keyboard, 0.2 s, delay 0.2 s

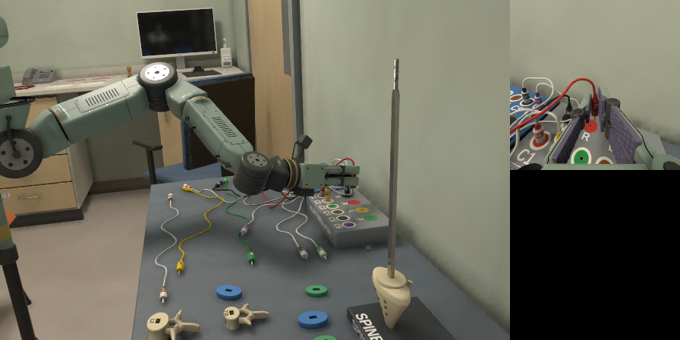R 194 350 1035, 89 20 41, 44 -14 -89, 11. Base. Camera 1221, -2 30 95, 100 6 0

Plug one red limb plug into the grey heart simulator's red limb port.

> f3 i3 e2 l1 x11
